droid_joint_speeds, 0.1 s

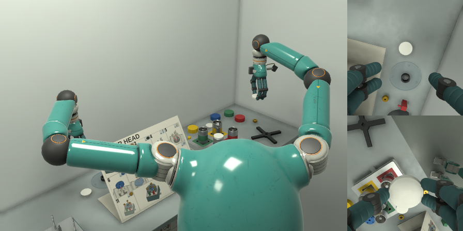R joints 122 51 -84 62 -67 105 27, 547 -182 330, -2 -1 -100, -98 -19 3, 40, tips 0 -29 145, 12 28 147, -12 28 146. L joints 112 122 -98 97 -75 95 48, 298 589 219, 0 0 -100, 62 78 0, 62, tips 0 40 145, 12 -39 146, -12 -39 146. Torso joints 472. Base. Camera -874 191 979, 89 0 -46, -1 -100 -4

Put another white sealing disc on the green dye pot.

[0.00, 0.00, 0.00, 0.00, 0.00, 0.00, 0.00, 0.81, 0.000, 0.000, 0.000, 0.000, 0.000, 0.000, 0.000, 0.000, 0.000, -0.38, -0.07, -0.42, 0.09, 0.02, -0.74, -0.14, 0.51, 0.000, 0.000, 0.000, 0.000, 0.000, 0.000, 0.000, 0.000, 0.000, 0.000, 0.000, 0.000, 0.00]
